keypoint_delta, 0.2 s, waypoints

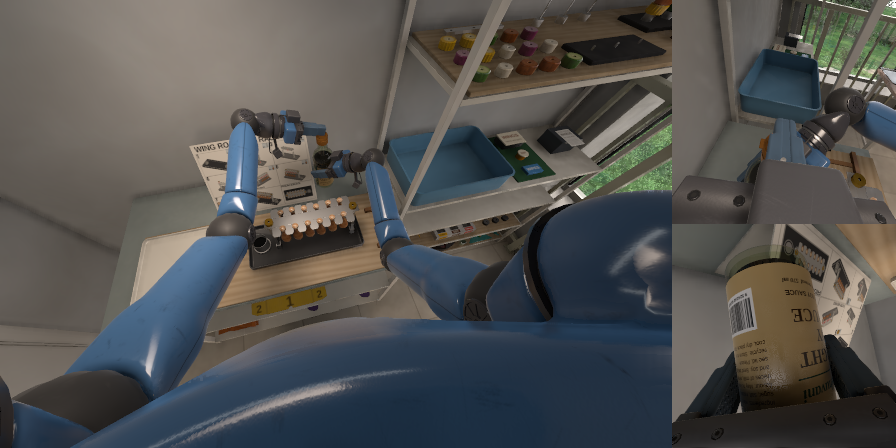R -59 630 617, -80 48 36, -42 0 -91, 80. L -47 465 610, 90 31 29, 30 1 -95, 0. Base. Head -14 60. Camera 824, 0 87 50, 100 0 0

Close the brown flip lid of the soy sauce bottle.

R500497499497500491505501509 L496495497500501501500501501
